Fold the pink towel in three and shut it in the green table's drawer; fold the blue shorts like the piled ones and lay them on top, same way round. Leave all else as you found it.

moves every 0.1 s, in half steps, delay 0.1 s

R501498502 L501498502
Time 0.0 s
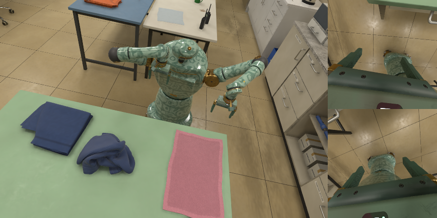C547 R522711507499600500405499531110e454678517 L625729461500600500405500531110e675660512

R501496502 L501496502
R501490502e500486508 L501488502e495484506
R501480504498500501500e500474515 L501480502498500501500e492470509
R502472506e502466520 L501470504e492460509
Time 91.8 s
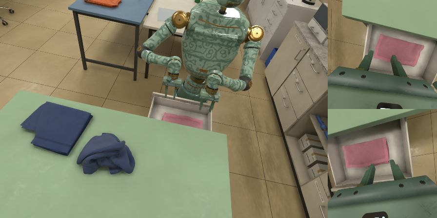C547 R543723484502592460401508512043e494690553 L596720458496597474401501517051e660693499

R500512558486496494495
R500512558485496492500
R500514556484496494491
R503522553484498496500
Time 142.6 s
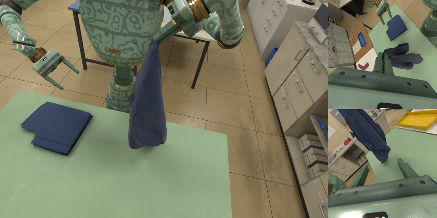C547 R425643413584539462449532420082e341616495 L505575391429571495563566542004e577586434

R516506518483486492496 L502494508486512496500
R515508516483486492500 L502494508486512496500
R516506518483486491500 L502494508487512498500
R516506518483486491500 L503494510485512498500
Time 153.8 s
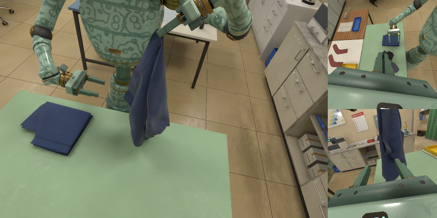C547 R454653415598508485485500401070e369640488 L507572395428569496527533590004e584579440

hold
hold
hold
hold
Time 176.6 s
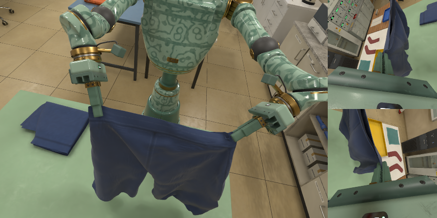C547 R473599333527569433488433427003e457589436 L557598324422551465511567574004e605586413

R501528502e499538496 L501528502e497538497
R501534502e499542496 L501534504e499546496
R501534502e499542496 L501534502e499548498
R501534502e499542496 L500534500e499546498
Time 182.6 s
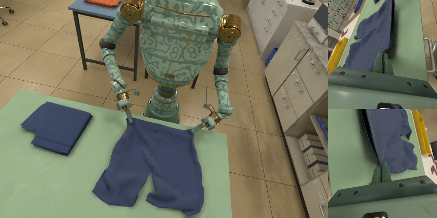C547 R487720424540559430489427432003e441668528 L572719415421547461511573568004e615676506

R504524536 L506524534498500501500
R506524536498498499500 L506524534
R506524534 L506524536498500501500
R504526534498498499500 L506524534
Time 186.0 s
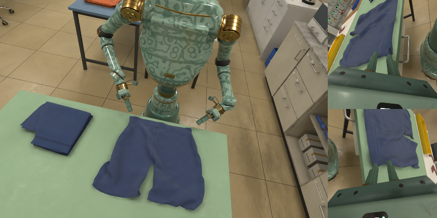C547 R484720444541560432493427432028e435658542 L583721432424551460509569572028e620670522

R487464479508496512503 L504466484526482496504
R489466478508496512500 L502464485526484496500e517498493
R489464478508496512504 L502464485524484495503
R488464481508496512500 L503464482524482495500
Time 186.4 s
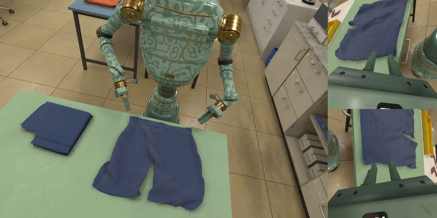C547 R482713440537568437502431428035e435659540 L583713428430560461500554584035e624668521

R488464481508496512503 L501466483526482495503
R489464478508496512500 L502466485526484495500
R489464478508496512503 L502466485526484496503
R488464481508496512500e489506462 L503464482524482497500
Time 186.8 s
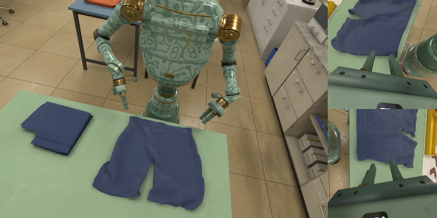C547 R479705435532575442511436424041e431660534 L584705425438570465491538592041e629668516

R490466480508496512504 L503464482524482495504
R490464480508494512500 L502464485526484495500
R491472484505496511500 L503472489520488496500
R495486491 L500486494510494499500
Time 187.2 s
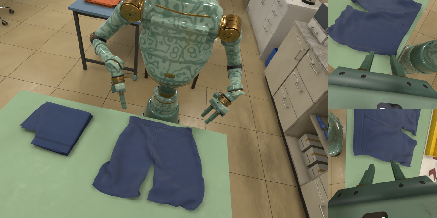C547 R477698431527581447519442421045e428660525 L584698421444578471480522596045e636668506

hold
hold
hold
hold
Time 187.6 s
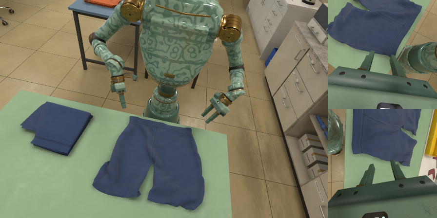C547 R476697431526581448520442421045e427660522 L584697421445578472479519596045e638668503

hold
R502500499 L502502499
Le490504503
hold
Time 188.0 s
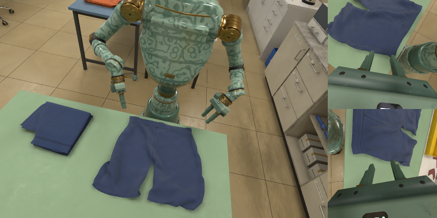C547 R477697431526581448520442421045e428660522 L584697421445578472479519596045e638668503

hold
hold
B496501500
B485504500
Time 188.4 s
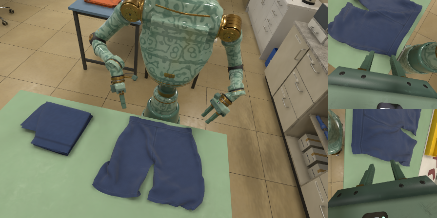C547 R477697430526581448520442421045e428660522 L584697421444578472479519596045e636668504

R501500504 B470507501
B460510501
B459510501
B465509501
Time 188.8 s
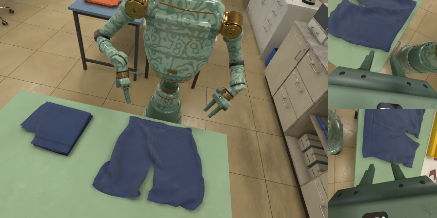C547 R482697443526581448520442421045e432660532 L590697434445578472479519596045e641668514

B478506501
hold
hold
hold
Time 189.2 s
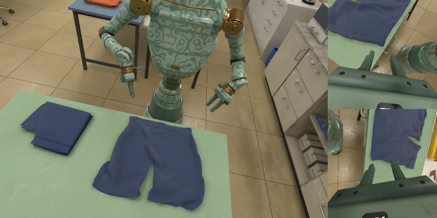C547 R486697451526581448520442421045e437660542 L594697441445578472478519596045e645668524

hold
L501498504
hold
hold
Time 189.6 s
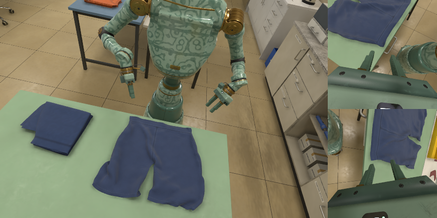C547 R486697450526581448520442421045e436660542 L593697441445578472478519596045e645668524

hold
Le535480492
L502500501e569456480
Le581442472
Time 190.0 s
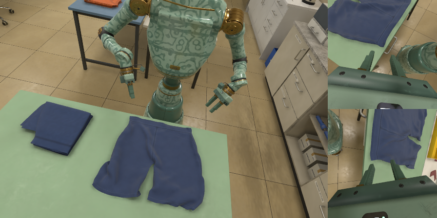C547 R486697450526581448520442421045e436660542 L593697441445578472478519596045e648667523

Le579438464
Le572436460
L502498501e566432456
L502498501500500500500e556430450
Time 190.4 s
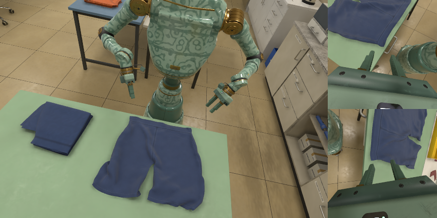C547 R486697450526581448520442421045e436660542 L593697441445578472479519596045e665654516

L502500499e547430449
Le539432447
Le531438449
Le523444451
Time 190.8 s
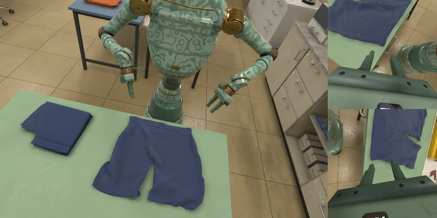C547 R486697450526581448520442421045e436660542 L593697441445578472479519596045e675639505

L502498499e516448456
Le511456461
Le507464467
L501500502500500500500e504470472
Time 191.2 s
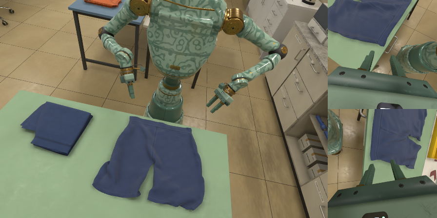C547 R486697450526581448520442421045e436660542 L593697441444578472479519596045e679628495

Le503472476
Le502476479
L502498499e501480481
Le501480483
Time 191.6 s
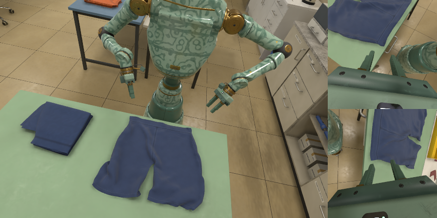C547 R486697450526581448520442421045e436660542 L593697441444578472479519596045e679622490

L500500500500500500500e499484484
Le500486485
R502496487501496504500 L490498501501494498500
R505486461501488510500 L470492498507484496500e487520479
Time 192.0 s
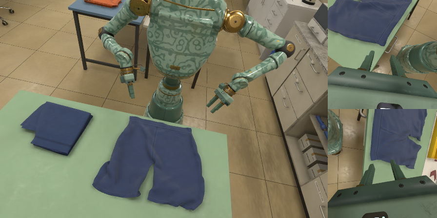C547 R486697450526581448520443421045e436660542 L593697441445578472478519596045e679619486

R508480441501482516500 L457490496511476495500
R507478433501480518500 L452486491509474495500
R507476433501480518500 L452486493510472497500
R510476435499480517500 L452486493512472497500
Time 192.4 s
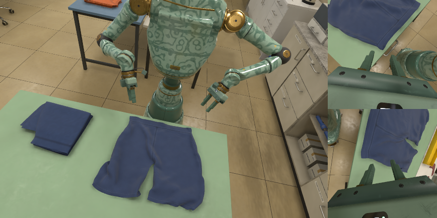C547 R487693437523585452537447424045e437663526 L584695439452582469462513592045e676626481

R509476433499480519500e523502416 L451486496511472495500
R507476433501480518500 L452486493511474495500
R507476433501480518500 L452488493511474495500
R508478435499482519500 L452488493511474495500
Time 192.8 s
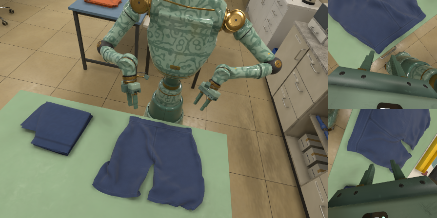C547 R489688423518588455555454431045e441663507 L574692438461586467445507583045e667637473

R510476435499482517500 L452486493509472495500
R510476435501480516500 L453486495509472495500
R508476435499480519500 L453486495511472495500
R508476435499480519500 L452486493512474497500
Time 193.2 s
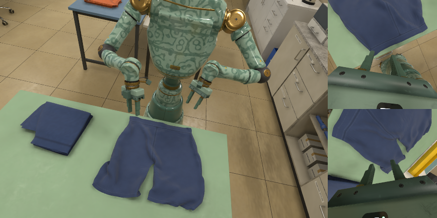C547 R491684408512590458570462440045e447658491 L563689437471590467429503571045e653647464

R518482441501480518500e541478440 L452488493512474497500
R536490452503478518500 L455488495511474495500
R550496458505478515500 L455486495509474495500
R557498460505478515500 L453484495509472495500
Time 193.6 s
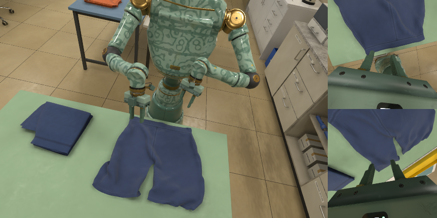C547 R497681396506592461583474452045e455653477 L553687435480594471417500555045e637651455

R557498460505478515500 L452484493509472495500
R557498460505476515500 L452486493511474495500
R557498460505476515500 L453486495512474497500
R557498460506476515500 L453486495510472497500
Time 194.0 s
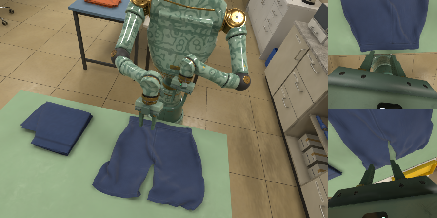C547 R509681387501594465593486466045e468647466 L543684434489596476407499538045e621649447

R557498460506478515500 L455486495510472497500
R557498460505478515500 L452486493512474497500
R547498467503480512500 L461488495510478497500
R525498484502490506500 L481492499
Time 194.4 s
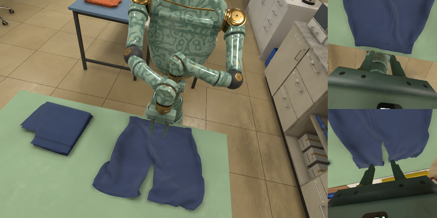C547 R521681378496595470598499482045e485636457 L533681433497598482402500518045e607643442

hold
hold
hold
L500500500
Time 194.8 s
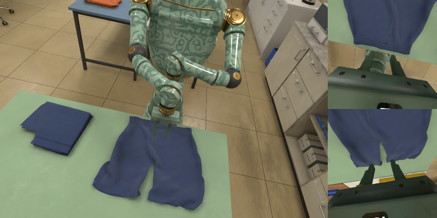C547 R523681377495595470599500484045e489633456 L531681433497599483401500515045e604641441

hold
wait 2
R501502502 L500502500e501494496
R501512502e501520502 L500514500e505480480
R501528502e500540500 L500528500e506476469
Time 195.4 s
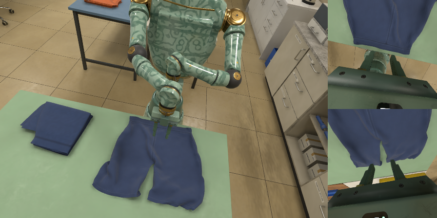C547 R523681377495595470599500484045e489633456 L531681433497599483401500516045e604641441

R500544500e498552499 L501540498e503486468
R499552498e498556499 L501550498e502498472
R500554500e498558499 L500552500e500506477
R501548502e497556497 L501548502e496512480
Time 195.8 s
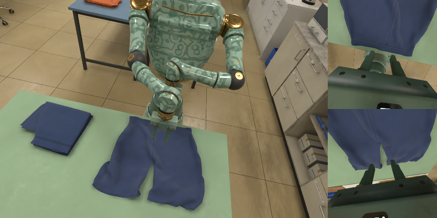C547 R522690377495595470599500484045e489644456 L531690432497598483401500516045e605638434

R501542502e495552497 L501542502e497514482
R500538500e494548495 L500536500e497514482
R500538500e494550495 L500538500e495514483
R500540500e494552495 L500540500e493514483
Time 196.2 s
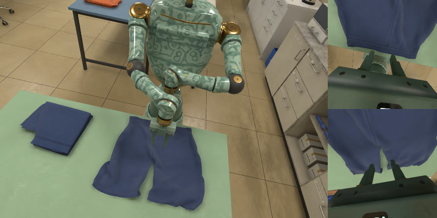C547 R523700377495595470599500484045e488655455 L531700432497599483401500516045e604641430

R501540502e494552495 L500538500e492512481
R501534502e494552493 L501534502e491504482
R501522502e493546492 L501524502e491496482
Le492482488
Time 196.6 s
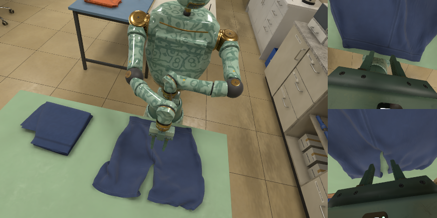C547 R523709377495595470599500484045e487666454 L531708433497599483401500516045e603644426

hold
R501496502
hold
hold
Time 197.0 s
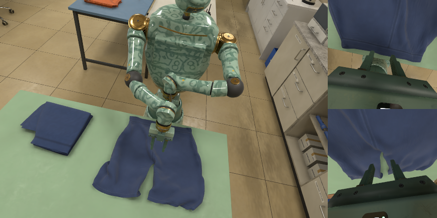C547 R523709377495595470599500484045e486669453 L531709433497599483401500516045e602641425

R498522499 L495524504
R496542499498498501503 L488546508498498501503
R496552499 L486554510
R496550499500500500500 L486552510
